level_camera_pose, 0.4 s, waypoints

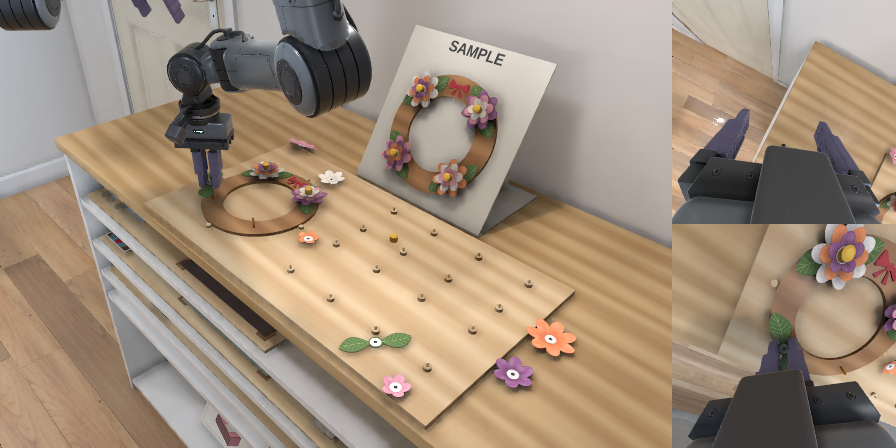R -229 554 946, 1 100 0, 100 -1 -9, 15. L -409 390 1436, 22 89 39, 87 0 -49, 94. Base. Camera 612, 0 57 82, 100 0 0
R443639486501600500600499491015 L398597609522589539587500451094 B500500500

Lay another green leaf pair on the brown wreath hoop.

R443640486501600500600499492012 L398598609
